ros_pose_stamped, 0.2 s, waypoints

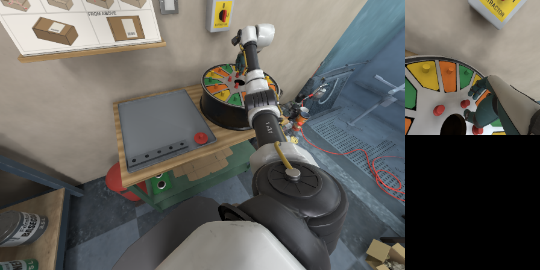R 523 -701 998, 0 0 -100, 82 -57 -1, 30, tips 15 24 124, 24 70 125, 7 69 125, -10 40 66, -22 39 59. Base. Head -40 49. Camera 94 -56 1371, 44 -42 -80, -63 -77 5
pose: {position: {x: 0.5228, y: -0.7010, z: 0.9982}, orientation: {x: -0.887, y: -0.462, z: 0.001, w: 0.003}}
gripper: {position: 0.0304}
thumb: {thumb_x: 0.0154, thumb_y: 0.0240, thumb_z: 0.1239}
index: {index_x: 0.0240, index_y: 0.0697, index_z: 0.1255}
middle: {middle_x: 0.0065, middle_y: 0.0691, middle_z: 0.1253}
ring: {ring_x: -0.0098, ring_y: 0.0400, ring_z: 0.0656}
little: {little_x: -0.0219, little_y: 0.0395, little_z: 0.0588}
base: {forward: 0.0000, left: 0.0000, turn_left: 0.000}
head: {pan: -0.690, tilt: 0.851}

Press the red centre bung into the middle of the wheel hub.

pose: {position: {x: 0.5233, y: -0.6760, z: 1.0321}, orientation: {x: -0.881, y: -0.474, z: 0.000, w: 0.001}}
gripper: {position: 0.0307}
thumb: {thumb_x: 0.0154, thumb_y: 0.0240, thumb_z: 0.1238}
index: {index_x: 0.0239, index_y: 0.0698, index_z: 0.1254}
middle: {middle_x: 0.0066, middle_y: 0.0690, middle_z: 0.1253}
ring: {ring_x: -0.0099, ring_y: 0.0398, ring_z: 0.0658}
little: {little_x: -0.0217, little_y: 0.0395, little_z: 0.0590}
head: {pan: -0.689, tilt: 0.851}
